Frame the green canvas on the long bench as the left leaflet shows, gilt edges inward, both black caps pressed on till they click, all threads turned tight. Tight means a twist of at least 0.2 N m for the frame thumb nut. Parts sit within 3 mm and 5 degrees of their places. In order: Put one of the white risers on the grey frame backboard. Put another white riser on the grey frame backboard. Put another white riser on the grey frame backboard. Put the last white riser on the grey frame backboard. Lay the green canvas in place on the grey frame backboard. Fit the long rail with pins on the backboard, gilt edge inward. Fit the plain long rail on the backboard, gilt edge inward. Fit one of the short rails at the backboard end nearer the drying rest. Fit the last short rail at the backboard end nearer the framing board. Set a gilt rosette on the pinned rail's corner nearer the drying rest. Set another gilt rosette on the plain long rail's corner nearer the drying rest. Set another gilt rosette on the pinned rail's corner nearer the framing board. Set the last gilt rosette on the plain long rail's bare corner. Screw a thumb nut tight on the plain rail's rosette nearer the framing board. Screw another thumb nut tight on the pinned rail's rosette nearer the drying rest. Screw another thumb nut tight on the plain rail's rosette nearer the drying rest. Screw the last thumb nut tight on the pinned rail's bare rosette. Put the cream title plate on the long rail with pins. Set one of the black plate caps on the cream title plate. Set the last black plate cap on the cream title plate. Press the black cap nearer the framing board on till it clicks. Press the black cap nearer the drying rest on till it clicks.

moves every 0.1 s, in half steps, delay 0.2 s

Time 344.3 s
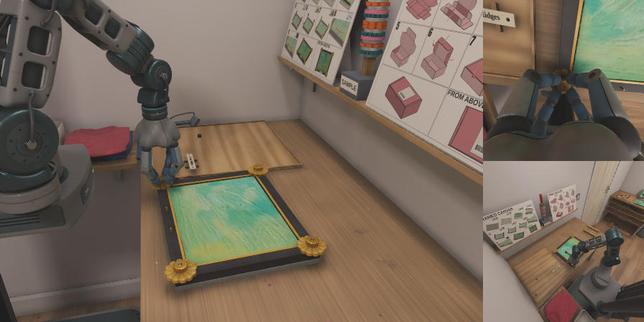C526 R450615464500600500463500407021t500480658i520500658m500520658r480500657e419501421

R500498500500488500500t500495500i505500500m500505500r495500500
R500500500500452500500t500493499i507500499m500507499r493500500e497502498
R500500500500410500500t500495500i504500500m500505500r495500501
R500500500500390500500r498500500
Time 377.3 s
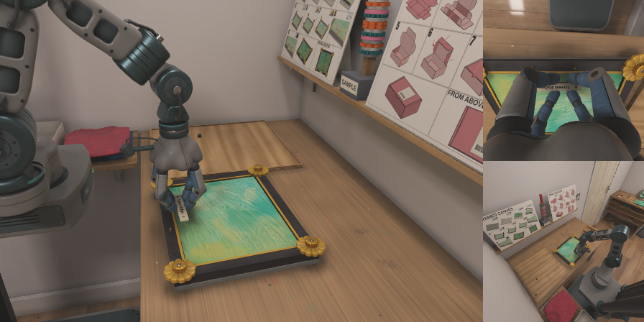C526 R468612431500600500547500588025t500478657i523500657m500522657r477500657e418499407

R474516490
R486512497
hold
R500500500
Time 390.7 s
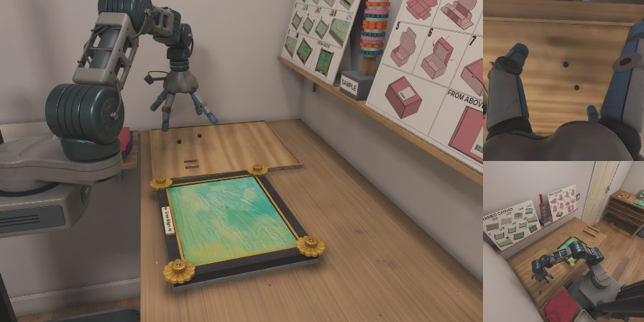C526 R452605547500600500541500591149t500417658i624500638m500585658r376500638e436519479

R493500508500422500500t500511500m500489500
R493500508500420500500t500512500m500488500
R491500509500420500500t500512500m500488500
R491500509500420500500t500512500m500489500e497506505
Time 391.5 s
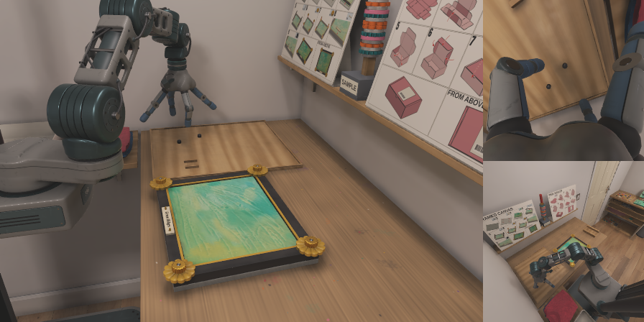C526 R450605550499600500440499580097t500444657i624500638m500560658r376500638e436520482

R493522508500428500500t500512482m500488492
R493552508500444500500t500513473m500488483
R495564504500464500500t500511479m500488475
R498556499501484498500t500510488m500488477
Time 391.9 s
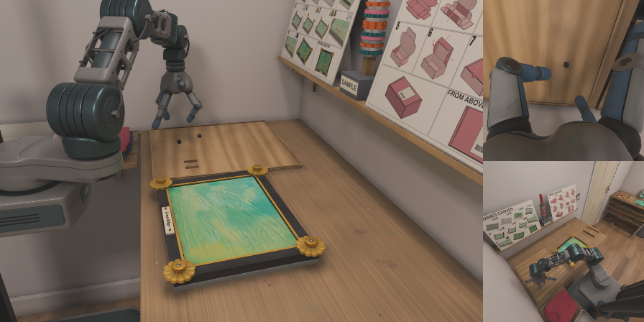C526 R448608552499600500407499538065t500461644i624500638m500545654r376500638e435522483

R501538498t500510496m500489485
R500518500t500506499m500490493
Rt500505500m500491498
R500498500500500500500t500504500m500494499
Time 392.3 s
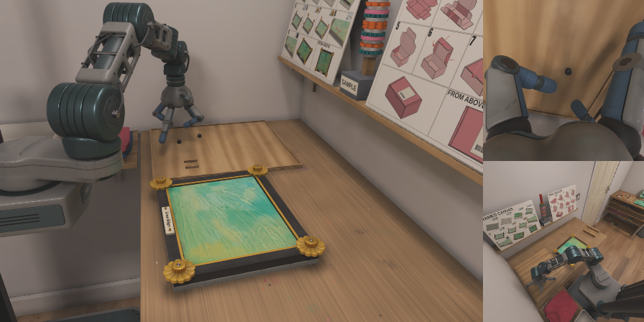C526 R448619552500600500404500527034t500476627i624500638m500529628r376500638e435526486

Rm500495500
Rt500502498i499500501m500496497r501500501
Rt500501500i500500499m500499500r500500499
Ri500500499m500499500r500500499
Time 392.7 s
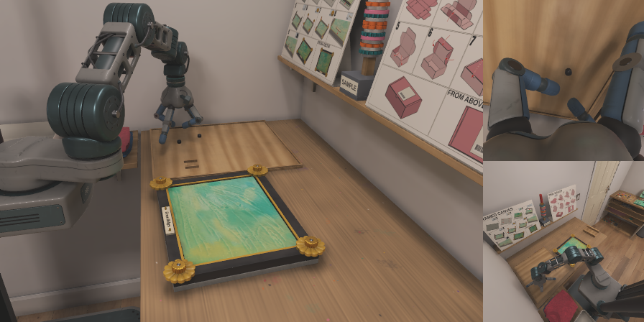C526 R448619552500600500404500527024t500479627i624500638m500522628r376500638e435526486

R500500500t500500501i501500499r499500499
R499502497
R501512487
R500524475
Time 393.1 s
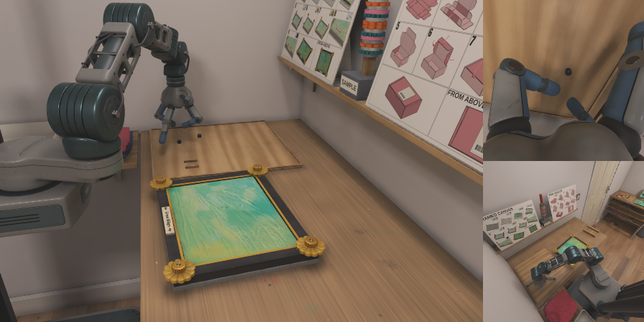C526 R448619552500600500404500527022t500480627i624500638m500521627r376500638e435526486

R501530473
R501530478
R501530487
R501528494
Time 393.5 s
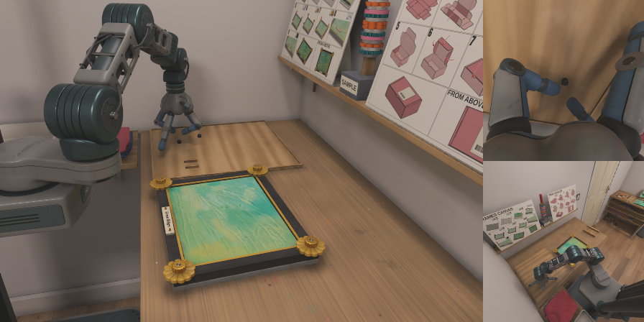C526 R448625547500600500404500527022t500480627i625500638m500521627r375500638e435526484

R500526500
R500526500
R500526500i499500501r501500501
R498530499
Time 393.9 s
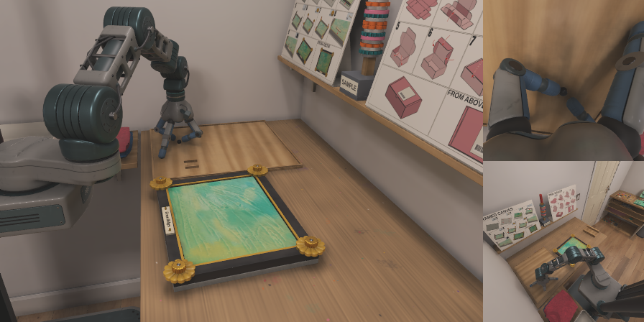C526 R448629547500600500404500527022t500480627i626500636m500521627r374500636e436528485

R499530497i496500504r503500503
Ri494500506r505500505
Ri493500507r506500506
Ri492500508
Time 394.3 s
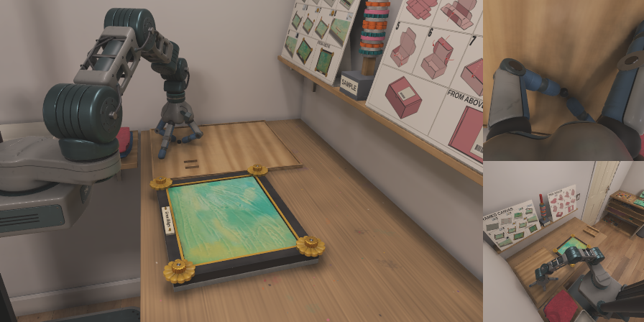C526 R448630547500600500404500527022t500480627i630500632m500521627r371500633e436529486

Ri491500509r509500509
Ri490500509r510500509
Ri488500511r511500510
hold
Ri486500513
R499526493i485500514
R500530491i484500514r512500511
R501532489r513500511
Ri484500514r513500512
Ri483500515
Rr517500515
Ri482500516r517500515
Ri480500517r518500516
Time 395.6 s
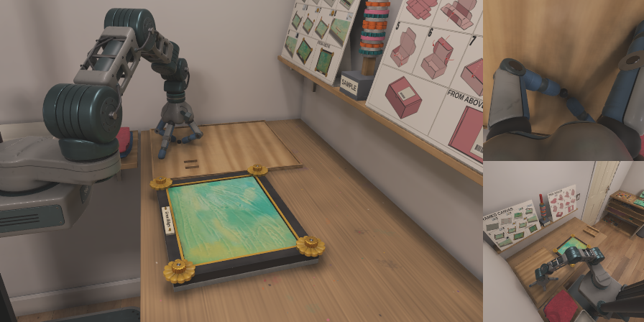C526 R448630547500600500404500527022t500480627i629500633m500521627r371500633e436529486

R500532491r519500516
Rr520500517
Ri480500517r521500518
Rt500505500i487500512m500495500r514500513
Ri494500506r508500508
Rt500505500i496500504m500495500r506500506
Rt500505500m500495500
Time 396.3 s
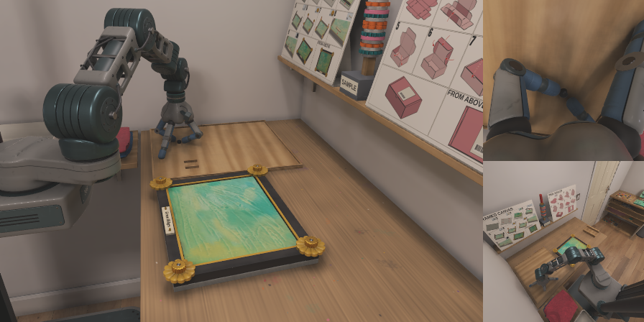C526 R448630547500600499404500527017t500483627i628500634m500518627r370500632e436529486

Rt500505500i495500505m500495500r506500506
Rt500500499m500500499
Rt500500498i493500507m500499498r507500507
hold
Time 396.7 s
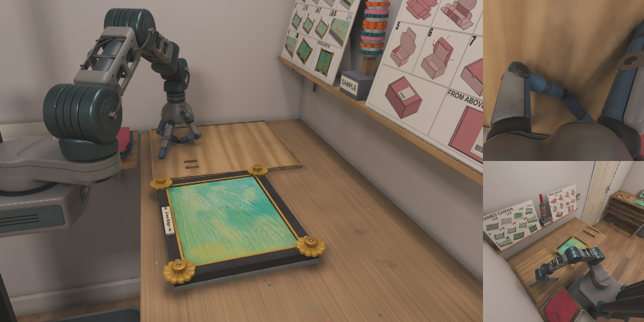C526 R448630547500600500404500527008t500487628i629500633m500514628r370500632e436529486

R500528491t500502499m500497498
R500516491r507500507e500506491
R500504491m500498499e496502486
R501490494r506500506
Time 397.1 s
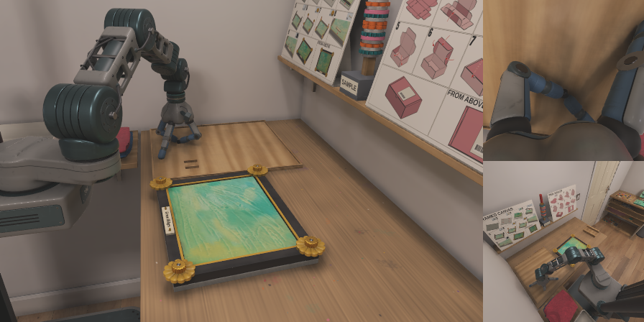C526 R448630547500600500404500527008t500487627i629500633m500514627r370500632e436529486

R501478494i493500507r506500506
R501462498i493500506r506500506
R499446497i493500506r506500506
R502428485502504501500i493500505r507500506
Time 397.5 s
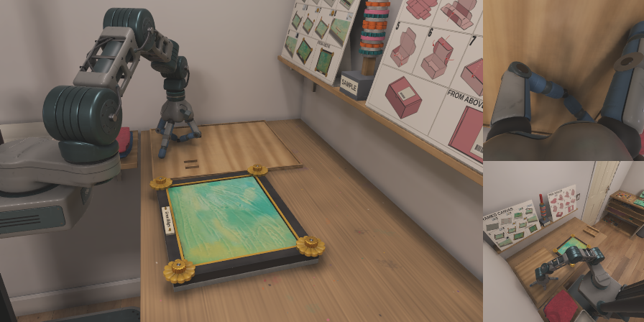C526 R448627546500600500404500527008t500487627i623500639m500514627r375500637e435527483

R505420466500508500500i493500505m500498499r507500506
R511434435501514498500t500504501i507500494m500497501r496500497
R513458411501518498500m500496502
R516480394501522498500t500504501
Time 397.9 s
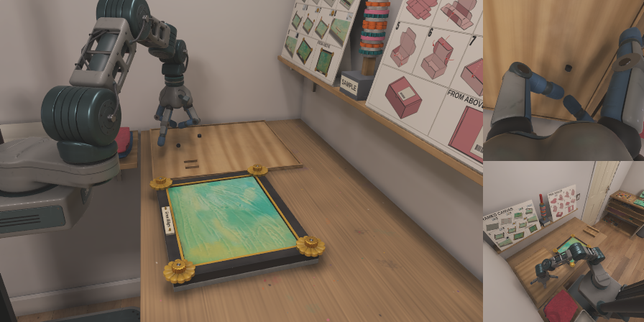C526 R449612541500600501405500531005t500488626i615500646m500512626r382500644e434518473

R516494390501524498500t500503501m500496501
R513500399501522498500t500501499i500500499m500499499e484476418
R507500442t500502498i496500504m500497497r503500502
R503500483500504500500t500502498i493500506m500497497r504500504
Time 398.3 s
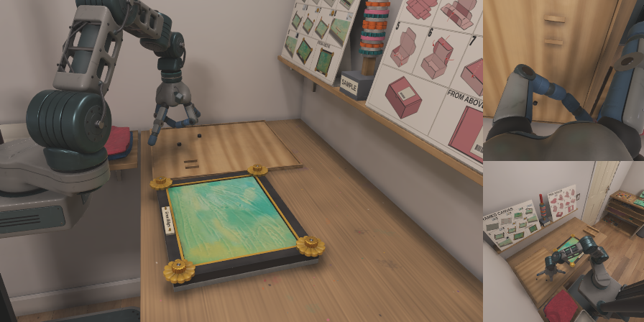C526 R452608519502600502411501546000t500493628i624500638m500509628r376500639e431510454

Rr506500505
Ri494500505r507500505
Ri495500504r505500504
R500500500t500501499i496500503m500498498r505500504
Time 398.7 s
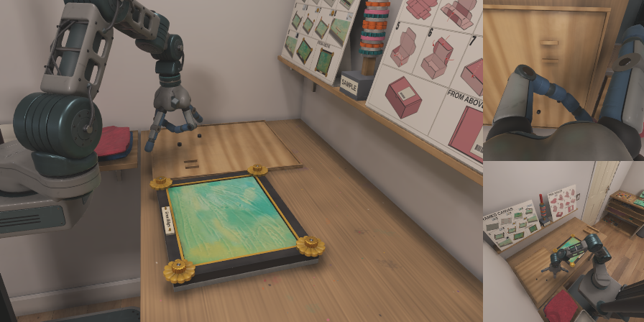C526 R452608515503600503413501549000t500493627i618500644m500508627r381500643e431509452

Ri498500501r504500503
R500500504500512500500t500499499i501500499m500500499r502500501
R501500514500534500500t500494500i505500496m500505500r496500497
R501500526502556501500t500488500i509500493m500511500r490500492
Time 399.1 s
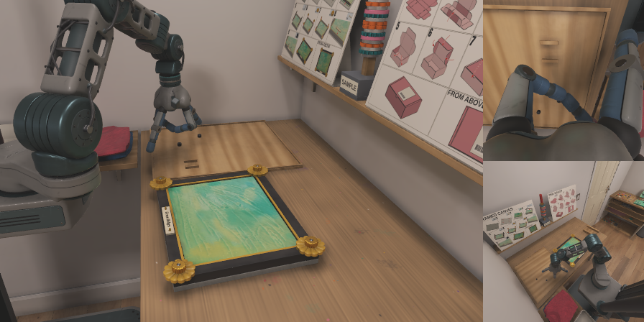C526 R452608515503600503413501549000t500493627i613500647m500508627r387500647e431509452

R503500531501570503500t500488500i509500492m500512500r489500491
R503500531501576503500t500492500m500508500
R504500534499576502500i503500497
R502500533499576502500t500500501m500501500
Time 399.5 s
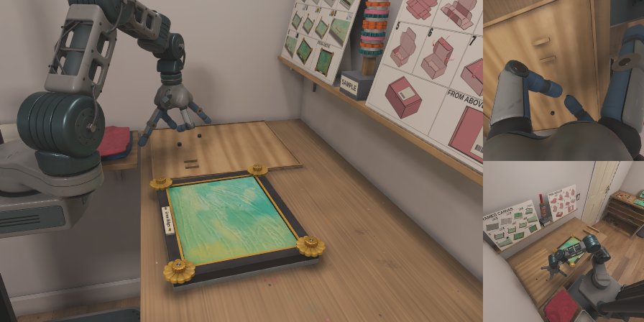C526 R453608520502600502441500581019t500481627i622500640m500519627r378500640e432512458

R502502533502578501500e504522525
R502500533502578501500e505518524
R503500531502576501500e508514527
R504500534501576503500e509518528
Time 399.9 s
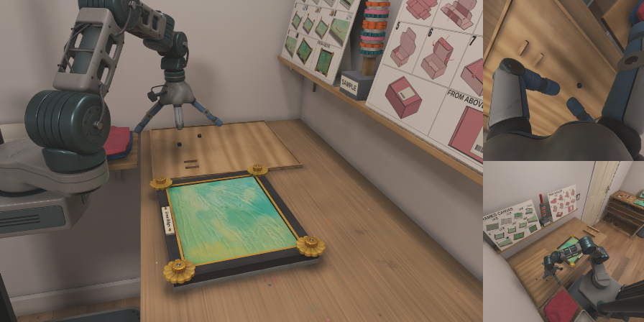C526 R453608526502600500486500599022t500479628i624500638m500521627r376500638e433514462

R504500534501576503500
R503508531501574503500
R501522531502570501500
R502532522502554501500
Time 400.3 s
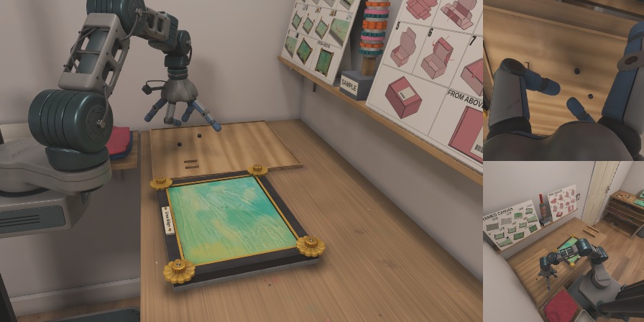C526 R454608534501600500547500588022t500480628i624500638m500521627r376500638e436519470

R501538510500528500500
R501532503
R500518500
hold
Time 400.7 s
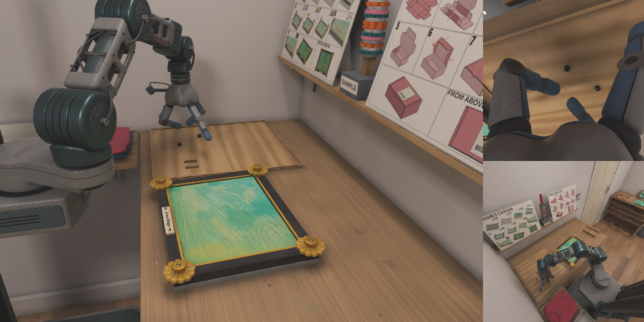C526 R454614538500600500572500570022t500480628i624500638m500521627r376500638e437521473

hold
hold
hold
R489516503
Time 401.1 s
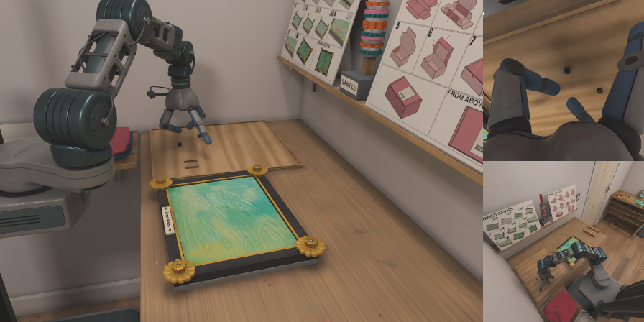C526 R454616538500600500572500570022t500480628i624500638m500521627r376500638e437522474

R480532507
R476540510
R482538508502500501500
R488536505
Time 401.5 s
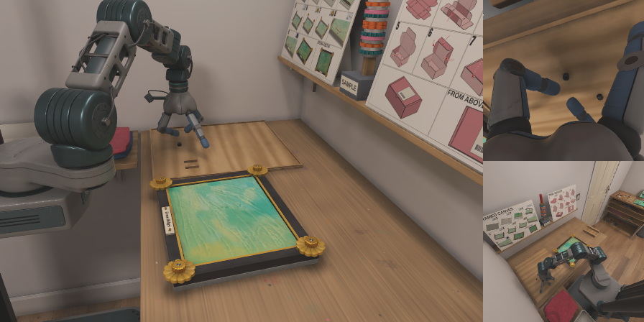C526 R452621539500600500572500570022t500480628i624500638m500521627r376500638e436523475

R495530502
R499528502
R500528500
R500528500
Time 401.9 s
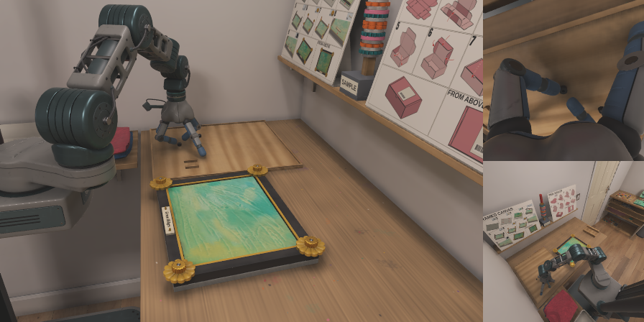C526 R450628540500600500572500570022t500480628i624500638m500521627r376500638e436527479

R501530498i499500502r502500502
R502528497i498500502r504500504
Ri497500503
Ri494500506r507500507
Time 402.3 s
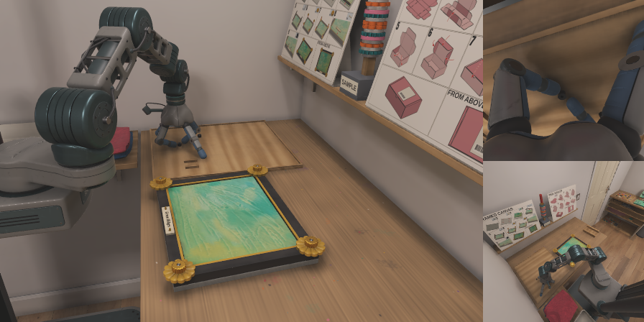C526 R449630540501600501572499570022t500480628i629500633m500521627r371500633e436528480

hold
Ri492500508r508500508
Ri491500509r509500509
Ri490500509r510500510
Ri490500510r513500512
R503524495i489500511r514500512
R506524494i487500512r514500513
R507526492i485500513
R509528491i484500514
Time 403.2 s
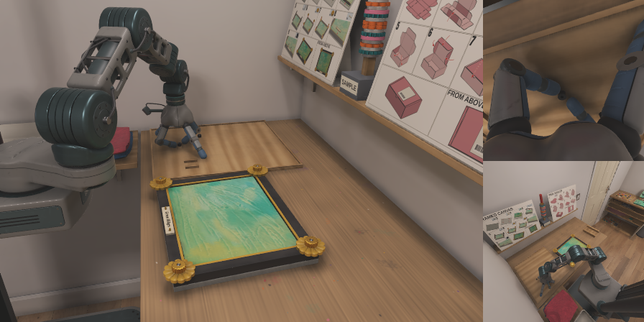C526 R449630540501600501572499570022t500480628i629500633m500521627r371500633e436528480

R512530491i484500514r517500514
R512530491i484500514r517500514
Ri483500515r518500515
Rr517500514
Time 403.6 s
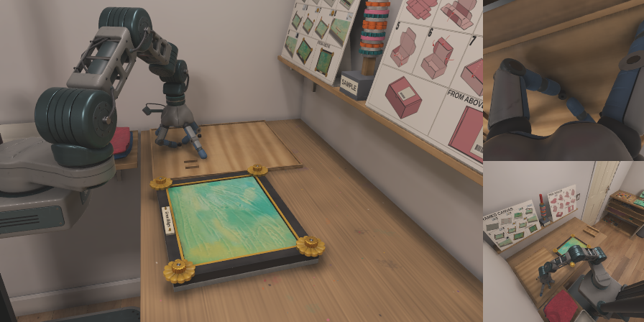C526 R450630540502600500572499570022t500480628i630500631m500521627r372500634e436528480

Ri481500517
Ri480500517r517500514
Ri478500519
Ri477500519r517500515
Ri473500522
Ri475500521r520500516
Rt500505499i483500515m500495500r512500511
Ri491500509r506500505
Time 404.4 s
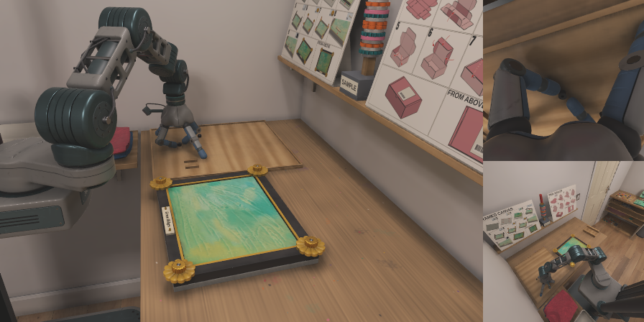C526 R450630540502600500572499570022t500480628i630500632m500521627r373500635e435528480

Rt500505499i493500507m500495500r504500504
Rt500505500i493500507m500495500
Rt500505500m500495500
Rt500499500m500499500
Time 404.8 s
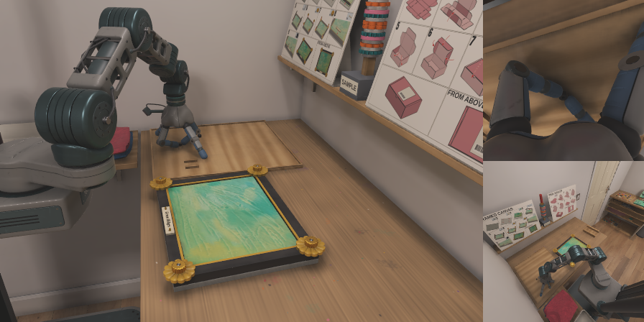C526 R450631540501600500571499570010t500486627i632500629m500515627r369500631e436528480

Rt500500499i492500508m500498498
hold
R508524493t500502499
R508514493e506510497
